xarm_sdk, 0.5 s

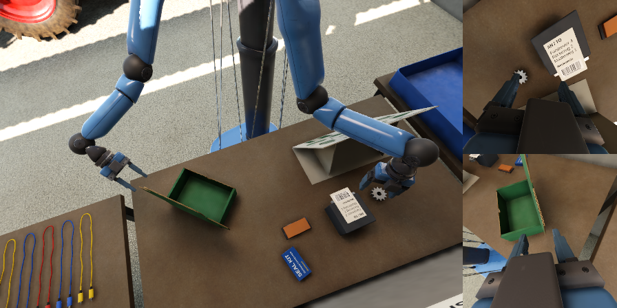R 631 -65 987, -2 75 -67, 100 2 0, 52. L 202 662 949, 13 4 -99, 25 -97 -1, 81. Base. Camera 617 442 1717, -32 -33 -89, -55 83 -11
right.set_servo_cartesian([631.0, -65.0, 986.9, 180.0, -48.3, 91.4])
right.set_gripper_position(469)
left.set_servo_cartesian([201.5, 662.2, 949.3, -179.6, -7.7, 14.1])
left.set_gripper_position(729)
base.move(0.0, 0.0, 0.0)

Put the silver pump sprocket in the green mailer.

right.set_servo_cartesian([631.0, -64.9, 986.8, 180.0, -48.2, 91.4])
left.set_servo_cartesian([139.8, 708.3, 879.7, -180.1, 3.5, 16.5])
base.move(-0.1, 0.0, 0.0)
